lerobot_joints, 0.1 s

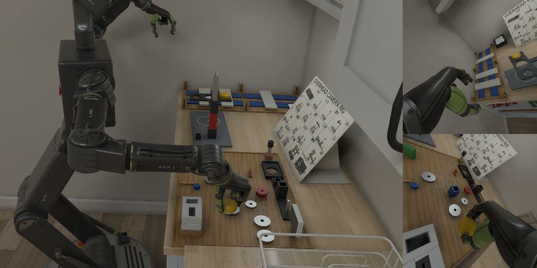R joints 106 101 -110 92 111 -56 -42, 375 -541 972, 0 1 -100, 91 41 0, 42, tips 15 18 124, 24 76 125, 6 76 125, -10 42 56, -22 41 51. L joints 109 86 -60 122 87 -95 38, 372 376 1248, 17 2 -99, -98 -8 -17, 60, tips 15 -10 124, 24 -84 126, 6 -85 126, -10 -40 66, -21 -39 59. Torso joints 452. Base. Camera 5 -1378 1667, 28 84 -46, 96 -28 5
{"right_j1.pos": 106.1, "right_j2.pos": 101.2, "right_j3.pos": -110.4, "right_j4.pos": 91.6, "right_j5.pos": 110.9, "right_j6.pos": -55.8, "right_j7.pos": -41.6, "right_grip.pos": 44, "right_thumb_x.pos": 15.2, "right_thumb_y.pos": 18.4, "right_thumb_z.pos": 124.1, "right_index_x.pos": 23.6, "right_index_y.pos": 75.9, "right_index_z.pos": 125.3, "right_middle_x.pos": 6.2, "right_middle_y.pos": 75.5, "right_middle_z.pos": 125.4, "right_ring_x.pos": -9.8, "right_ring_y.pos": 41.8, "right_ring_z.pos": 56.1, "right_little_x.pos": -21.6, "right_little_y.pos": 41.3, "right_little_z.pos": 51.2, "left_j1.pos": 108.9, "left_j2.pos": 86.3, "left_j3.pos": -60.3, "left_j4.pos": 122.5, "left_j5.pos": 86.6, "left_j6.pos": -94.6, "left_j7.pos": 38.4, "left_grip.pos": 62, "left_thumb_x.pos": 15.2, "left_thumb_y.pos": -9.7, "left_thumb_z.pos": 124.5, "left_index_x.pos": 24.1, "left_index_y.pos": -84.2, "left_index_z.pos": 125.9, "left_middle_x.pos": 6.0, "left_middle_y.pos": -84.7, "left_middle_z.pos": 125.8, "left_ring_x.pos": -9.6, "left_ring_y.pos": -39.9, "left_ring_z.pos": 65.9, "left_little_x.pos": -21.1, "left_little_y.pos": -38.8, "left_little_z.pos": 59.3, "t1.pos": 451.7, "forward.pos": 0.0, "left.pos": 0.0, "turn_left.pos": 0.0}

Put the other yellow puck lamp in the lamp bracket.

{"right_j1.pos": 105.9, "right_j2.pos": 103.0, "right_j3.pos": -104.4, "right_j4.pos": 100.1, "right_j5.pos": 105.2, "right_j6.pos": -59.7, "right_j7.pos": -31.6, "right_grip.pos": 28, "right_thumb_x.pos": 17.4, "right_thumb_y.pos": 46.3, "right_thumb_z.pos": 116.3, "right_index_x.pos": 22.8, "right_index_y.pos": 60.6, "right_index_z.pos": 122.1, "right_middle_x.pos": 5.8, "right_middle_y.pos": 60.2, "right_middle_z.pos": 120.9, "right_ring_x.pos": -9.9, "right_ring_y.pos": 43.2, "right_ring_z.pos": 55.6, "right_little_x.pos": -21.1, "right_little_y.pos": 41.0, "right_little_z.pos": 51.5, "left_j1.pos": 108.9, "left_j2.pos": 86.4, "left_j3.pos": -60.3, "left_j4.pos": 122.5, "left_j5.pos": 86.6, "left_j6.pos": -94.5, "left_j7.pos": 38.4, "left_grip.pos": 62, "left_thumb_x.pos": 15.1, "left_thumb_y.pos": -9.9, "left_thumb_z.pos": 124.5, "left_index_x.pos": 24.1, "left_index_y.pos": -84.6, "left_index_z.pos": 125.8, "left_middle_x.pos": 5.9, "left_middle_y.pos": -85.2, "left_middle_z.pos": 125.8, "left_ring_x.pos": -9.6, "left_ring_y.pos": -40.3, "left_ring_z.pos": 65.8, "left_little_x.pos": -20.9, "left_little_y.pos": -39.0, "left_little_z.pos": 58.6, "t1.pos": 451.8, "forward.pos": 0.0, "left.pos": 0.0, "turn_left.pos": 0.0}
